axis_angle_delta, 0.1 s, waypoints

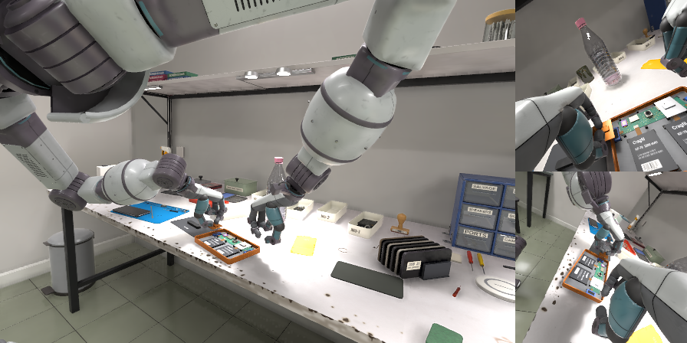R 474 -341 54, -1 3 -100, 43 90 2, 10, tips 24 36 134, 26 80 136, 9 54 93. L 536 -115 32, 15 -6 -99, -97 19 -16, 0, tips 24 -45 133, 27 -71 136, 9 -56 79. Base. Camera -150 -627 362, 88 45 -16, 46 -89 4

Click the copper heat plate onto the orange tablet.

right position: -0.7 -2.5 0.7; rotation: -0.03 0.58 0.81 3.3; gripper: 1.1; thumb: 0.0 0.0 0.0; index: -0.1 -0.1 0.0; middle: 0.0 0.0 0.0
left position: -0.2 -0.8 0.1; rotation: 0.40 0.45 -0.80 0.6; thumb: 0.0 -0.6 -0.3; index: 0.1 0.7 -0.4; middle: 0.0 0.0 0.0
base: 0.0 0.0 0.0
